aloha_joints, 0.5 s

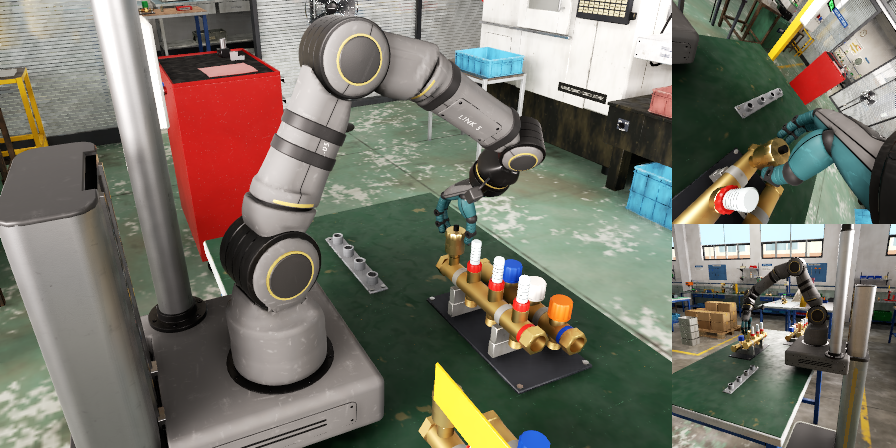R joints -12 19 -11 107 44 67 -120, 421 122 158, 1 0 -100, -17 99 0, 44, tips 13 11 105, 20 67 105, 5 68 105. Torso joints 592. Base. Camera -75 -594 620, 32 83 -46, 93 -37 -4
[-0.212, 0.336, -0.187, 1.859, 0.772, 1.176, -2.099, 0.55, 0.013, 0.011, 0.105, 0.020, 0.067, 0.105, 0.005, 0.068, 0.105, 0.592, 0.000, 0.000, 0.000]

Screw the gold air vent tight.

[-0.271, 0.641, -0.065, 1.388, 0.304, 1.707, -2.747, 0.55, 0.013, 0.011, 0.105, 0.020, 0.067, 0.105, 0.005, 0.068, 0.105, 0.591, 0.000, 0.000, 0.000]
